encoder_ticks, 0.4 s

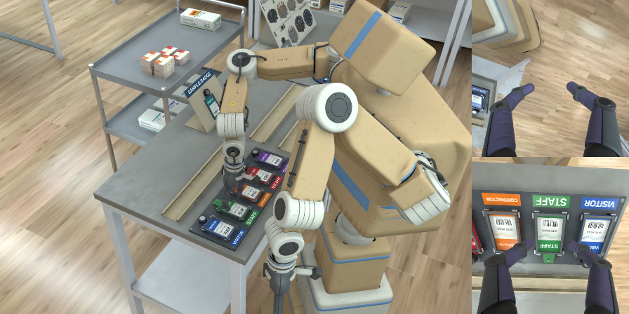R joints 86 15 -110 94 -69 -6 115, 364 -151 61, 1 0 -100, 59 81 0, 56, tips 0 -37 146, 0 36 147. L joints 139 -17 146 126 36 19 73, 324 333 226, 0 0 -100, 22 98 0, 53, tips 0 35 146, 0 -35 147. Torso joints 620. Base. Camera 492 925 1204, -9 -74 -66, -99 13 0
3022,2217,799,3114,1258,1975,3354,56,0,-37,146,0,36,147,3629,1851,3708,3482,2459,2266,2879,53,0,35,146,0,-35,147,620,0,0,2048

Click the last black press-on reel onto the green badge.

3028,2263,800,3154,1254,1968,3351,46,0,-32,146,0,31,147,3629,1851,3708,3482,2459,2266,2879,53,0,35,146,0,-35,147,620,0,0,2048
